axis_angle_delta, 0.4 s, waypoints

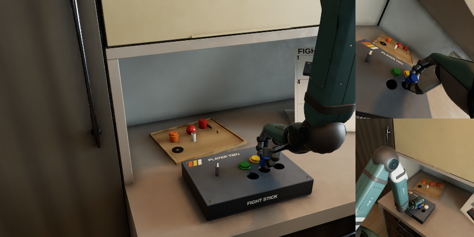R 488 -206 88, 32 -9 -94, 79 -52 31, 24, tips 15 27 124, 24 65 125, 6 66 126. Camera 78 362 519, 73 -53 -42, -60 -80 -4

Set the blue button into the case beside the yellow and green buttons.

position: 0.0 0.1 -1.3; rotation: -0.60 0.39 0.69 2.9; gripper: 0.9; thumb: 0.1 0.7 -0.2; index: -0.1 -0.3 0.0; middle: 0.0 -0.4 -0.1
